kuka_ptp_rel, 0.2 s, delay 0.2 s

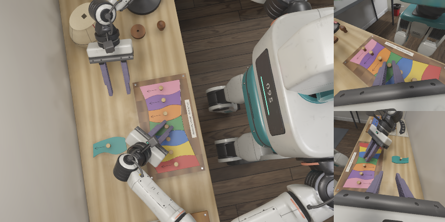R joints 90 47 -96 83 -51 60 -64, 538 -122 124, 3 68 -73, 100 -5 0, 46. L joints 82 22 -101 73 -50 76 -98, 404 11 31, -50 -44 -74, -66 75 0, 20. Torso joints 324. Base. Camera 409 109 1039, -2 -15 -99, -99 15 -1

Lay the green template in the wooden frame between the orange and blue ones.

L: PTP_REL {A1 0.47, A2 0.19, A3 0.21, A4 0.41, A5 0.16, A6 0.28, A7 0.44}
L: GRIP(31.9)
